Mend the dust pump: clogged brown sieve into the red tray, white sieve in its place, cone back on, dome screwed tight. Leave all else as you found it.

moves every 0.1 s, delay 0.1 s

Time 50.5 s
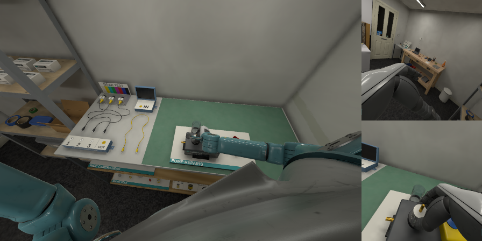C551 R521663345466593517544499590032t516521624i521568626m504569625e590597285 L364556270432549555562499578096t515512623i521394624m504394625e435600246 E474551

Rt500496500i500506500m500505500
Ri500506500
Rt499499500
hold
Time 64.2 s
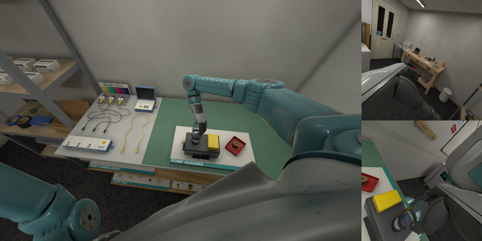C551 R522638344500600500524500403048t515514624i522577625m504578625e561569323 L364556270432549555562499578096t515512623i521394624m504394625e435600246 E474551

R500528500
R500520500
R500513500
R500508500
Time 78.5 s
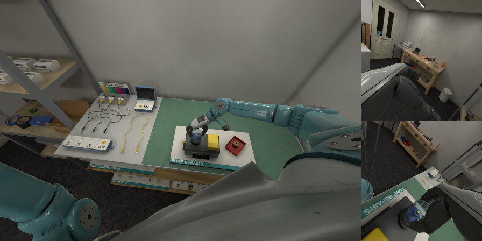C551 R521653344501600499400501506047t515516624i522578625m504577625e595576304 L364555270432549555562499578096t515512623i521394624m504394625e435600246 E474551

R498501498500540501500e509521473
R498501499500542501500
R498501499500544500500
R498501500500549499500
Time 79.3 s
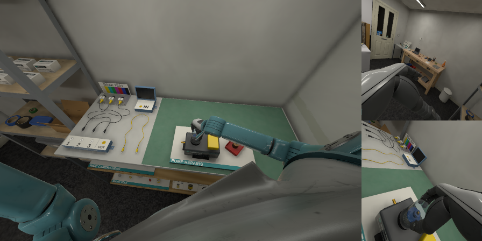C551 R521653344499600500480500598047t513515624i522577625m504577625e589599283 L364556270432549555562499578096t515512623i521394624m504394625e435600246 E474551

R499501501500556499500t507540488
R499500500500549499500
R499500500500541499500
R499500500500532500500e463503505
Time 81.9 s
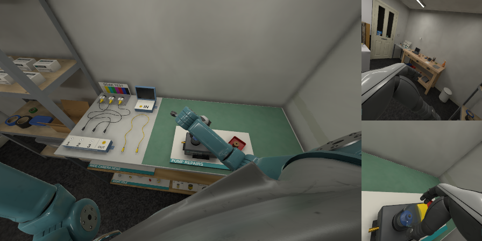C551 R524643343497600503579500561079t515500624i522594625m505594626e558611278 L364556270432549555562499578096t515512623i521394624m504394625e435600246 E474551

R550494468512493510500e574491448
R551498467512493511500e576478439
R545499471511494510500e566469442
R536499477508495507500
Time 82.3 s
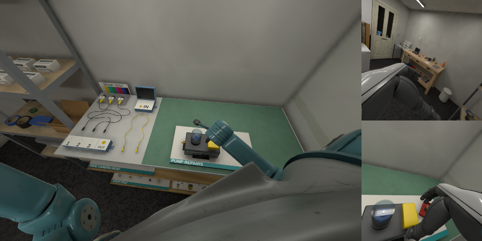C551 R542638331482597518573501568080t515499624i521594625m505594626e585607257 L364556270432549555562499578096t515512623i521394624m504394625e435600246 E474551

R525500483506496505500
R515500490504498503500
R507500495
R502500499500500500500
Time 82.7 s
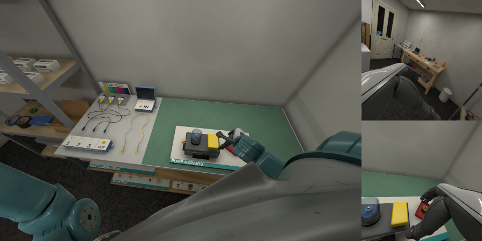C551 R553637324473593525569500573080t515499624i521594625m505594626e601596242 L364556270432549555562499578096t515512623i521394624m504394625e435600246 E474551

R501500500
hold
hold
hold
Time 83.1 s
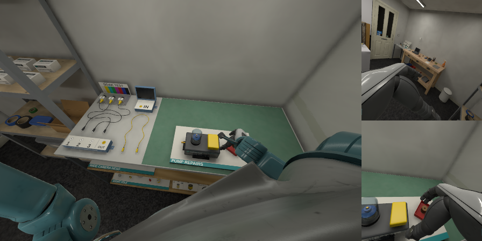C551 R554637324473593526568500573080t515499624i521594625m505594626e602595241 L364556270432549555562499578096t515512623i521394624m504394625e435600246 E474551

hold
R500501500
R501501499
hold
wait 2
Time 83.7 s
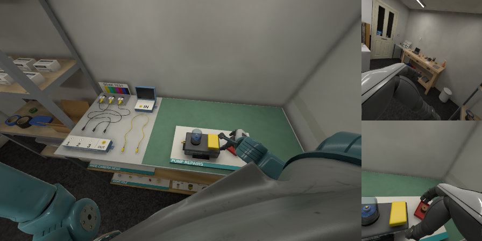C551 R554637323473593525568500573080t515499624i521594625m505594626e602595241 L364556270432549555562499578096t515512623i521394624m504394625e435600246 E474551

hold
hold
hold
hold
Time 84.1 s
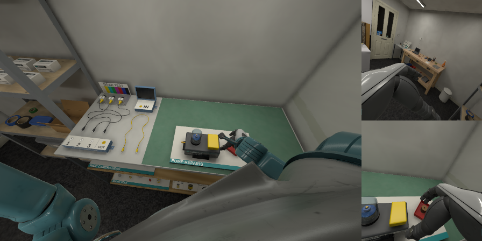C551 R554637323473593525569500573080t515499624i521594625m505594626e602595241 L364556270432549555562499578096t515512623i521394624m504394625e435600246 E474551

hold
hold
hold
hold
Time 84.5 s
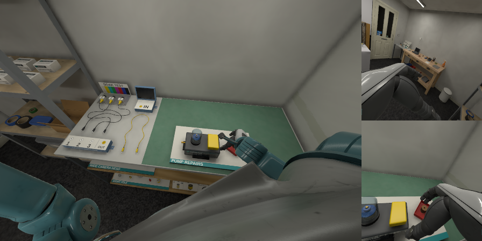C551 R554637323473593525569500573080t515499624i521594625m505594626e602595241 L364556270432549555562499578096t515512623i521394624m504394625e435600246 E474551

done
